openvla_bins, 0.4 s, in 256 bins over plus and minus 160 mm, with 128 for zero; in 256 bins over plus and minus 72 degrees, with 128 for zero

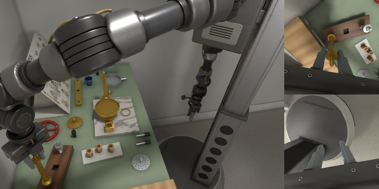R 329 152 1441, -18 85 49, -7 -51 86, 40. L -332 207 656, -6 75 66, 51 -54 66, 27. Base. Camera 1572, 6 -75 -66

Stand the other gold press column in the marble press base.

128 128 128 128 128 128 92 157 86 147 129 125 125 1 128 128 128
